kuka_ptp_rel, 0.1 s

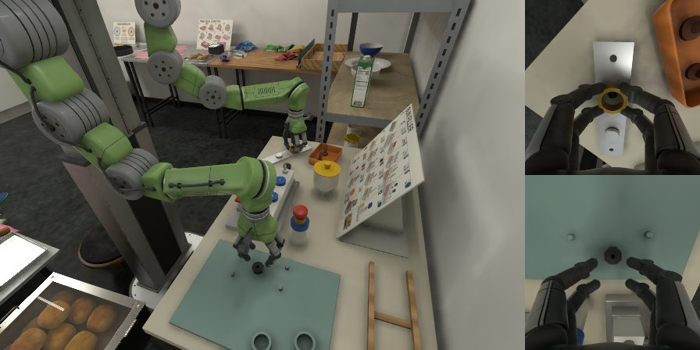R joints -4 8 16 82 131 133 -47, 509 -167 58, 0 0 -100, -100 -3 0, 40, tips 18 -28 147, 18 28 147, -18 27 146, -18 -27 146. L joints 29 -9 49 52 143 113 -105, 446 401 24, 0 0 -100, 77 -63 0, 17, tips 20 15 145, 18 -17 145, -18 -18 146, -18 19 145. Torso joints 786. Camera 682 -530 633, -31 72 -62, 93 35 -5

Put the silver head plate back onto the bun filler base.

R: GRIP(39.7)
L: PTP_REL {A1 -0.14, A2 -0.83, A3 1.34, A4 0.55, A5 -0.81, A6 1.52, A7 -0.66}
L: GRIP(2.2)
